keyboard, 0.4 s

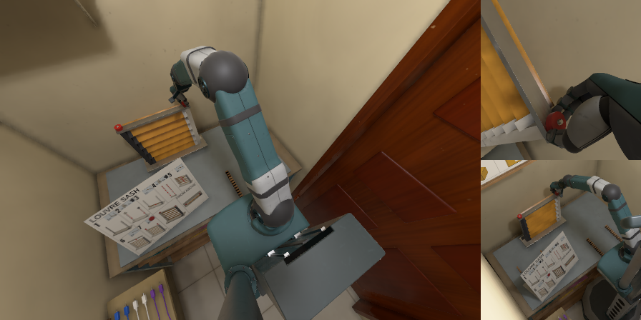R -285 552 664, 12 98 13, -74 0 68, 22, tips 12 29 124, 22 66 125, 5 65 124. Base. Camera 1695, 0 86 51, 100 0 0

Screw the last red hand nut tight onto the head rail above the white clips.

> d1 w1 k5 e12 j7 x16 thumb 2 2 0 index 0 1 1
